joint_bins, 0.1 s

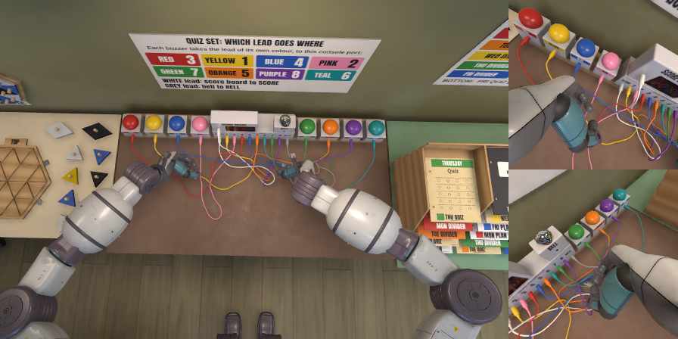R joints 108 41 -102 98 65 -65 141, 802 -113 141, 18 59 -79, 40 -77 -49, 0, tips 25 46 133, 27 71 135, 9 56 78. L joints 93 52 -86 88 85 -50 88, 803 208 107, -9 -76 -64, -68 -42 60, 10, tips 24 -36 133, 26 -80 135, 9 -55 93. Torso joints 493. Base. Camera 558 -4 1236, 22 0 -98, 2 -100 1

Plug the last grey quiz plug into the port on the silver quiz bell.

128 127 129 125 130 127 139 0 128 128 128 128 128 128 128 128 128 128 128 128 128 128 128 128 23 128 128 128 128 128 128 128 128 128 128 128 128 128
